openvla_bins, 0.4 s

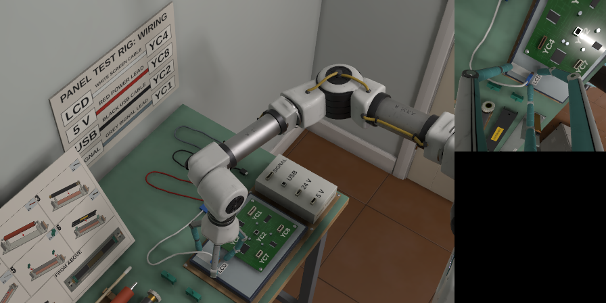R -25 257 1589, -6 60 80, 78 53 -33, 54, tips 0 -51 199, 22 12 199, -21 13 199. Base. Camera 1437, 0 -63 -78

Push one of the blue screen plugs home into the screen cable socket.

122 118 123 130 126 125 79 128 128 128 128 128 128 128 128 128 128 128 128
